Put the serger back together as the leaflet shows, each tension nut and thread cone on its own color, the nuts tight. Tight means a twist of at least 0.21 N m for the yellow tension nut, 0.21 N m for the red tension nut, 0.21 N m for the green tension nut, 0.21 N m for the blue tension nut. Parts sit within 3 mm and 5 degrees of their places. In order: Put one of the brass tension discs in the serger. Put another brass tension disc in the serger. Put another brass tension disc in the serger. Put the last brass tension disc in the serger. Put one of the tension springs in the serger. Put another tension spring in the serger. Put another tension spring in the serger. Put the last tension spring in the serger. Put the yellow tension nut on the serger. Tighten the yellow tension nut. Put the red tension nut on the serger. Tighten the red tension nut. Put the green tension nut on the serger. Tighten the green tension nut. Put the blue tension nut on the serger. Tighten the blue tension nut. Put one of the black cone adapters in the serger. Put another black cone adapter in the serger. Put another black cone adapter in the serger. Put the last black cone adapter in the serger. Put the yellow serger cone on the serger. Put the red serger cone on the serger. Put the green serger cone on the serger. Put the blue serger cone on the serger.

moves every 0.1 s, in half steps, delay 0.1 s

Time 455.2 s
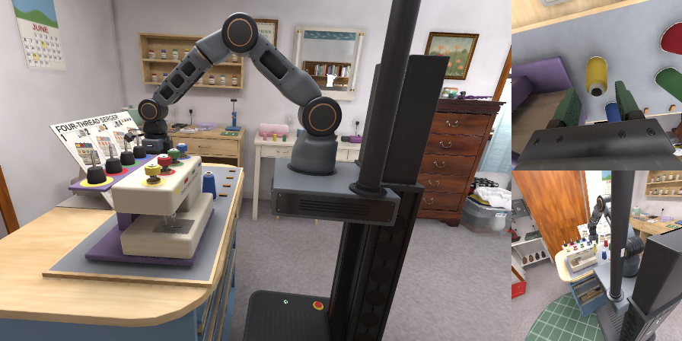C519 R423575443500600500504500600056e487471435

R499542496
R500532498
R500520498
R500510498
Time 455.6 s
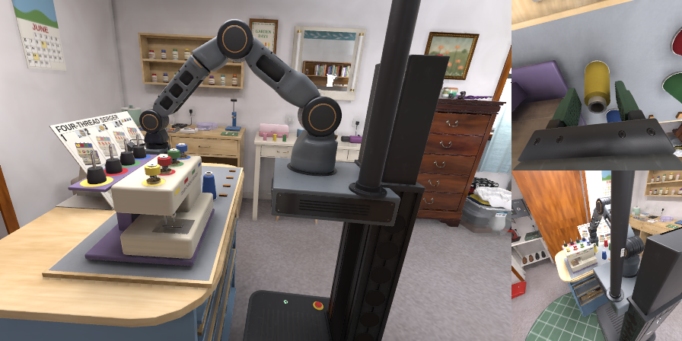C519 R423581443500600500504500600056e484475435

hold
hold
R500502498500500500471
hold
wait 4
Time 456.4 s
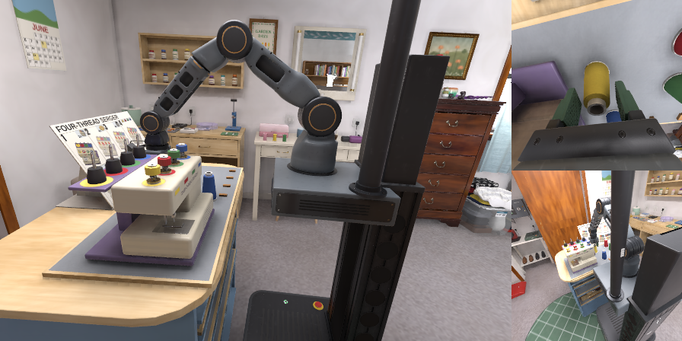C519 R423581443500600500504500600056e484475435

hold
hold
hold
hold
